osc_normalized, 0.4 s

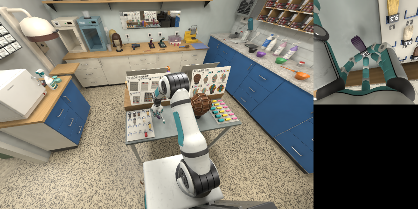R 620 53 73, 0 0 -100, 93 36 -1, 93, tips 0 -119 127, 17 -3 144, 13 18 146, -13 18 147, -17 -3 143. Base. Head -11 48. Camera 21 172 906, 65 -13 -75, -19 -98 0

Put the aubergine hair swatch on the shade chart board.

[-0.246, 0.498, 0.005, -0.005, -0.013, -0.211, -0.18, 0.000, 0.000, 0.000, 0.000, 0.000, 0.000, 0.000, 0.000, 0.000, 0.000, 0.000, 0.000, 0.000, 0.000, 0.000, 0.000, 0.000, 0.000, 0.000, 0.000]
